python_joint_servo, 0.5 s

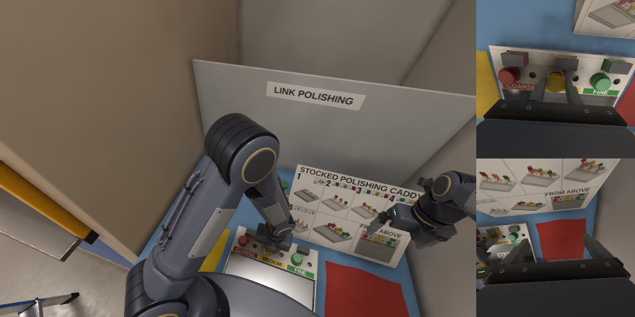R joints -18 10 -31 110 -17 58 -4, 384 -316 252, 1 0 -100, 0 -100 0, 110. L joints -45 53 -11 120 -19 21 56, 315 -4 65, 0 0 -100, 0 -100 0, 38. Torso joints 593. Base. Camera 48 24 787, 65 22 -73, 32 -95 0
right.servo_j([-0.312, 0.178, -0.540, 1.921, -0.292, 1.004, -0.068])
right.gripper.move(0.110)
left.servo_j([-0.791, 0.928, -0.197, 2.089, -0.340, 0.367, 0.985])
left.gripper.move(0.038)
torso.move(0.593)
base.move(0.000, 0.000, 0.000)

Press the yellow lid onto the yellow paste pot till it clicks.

left.servo_j([-0.790, 0.944, -0.200, 2.087, -0.340, 0.353, 0.987])
left.gripper.move(0.000)
